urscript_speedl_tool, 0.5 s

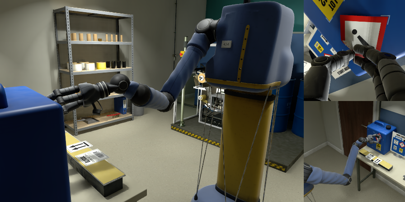R -344 211 706, -86 25 -45, 18 -67 -72, 0, tips 0 -10 175, 15 7 177, -15 7 177. Base. Camera 482, 0 25 97, 100 -1 0

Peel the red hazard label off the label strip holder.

speedl(in_tool([-0.001, 0.017, 0.023, 0.35, 0.01, -0.01]), a=5)
rq_move(255)
set_thumb([0.000, 0.000, 0.000])
set_index([0.000, 0.000, 0.000])
set_middle([0.000, 0.000, 0.000])
set_base([0.000, 0.000, 0.000])
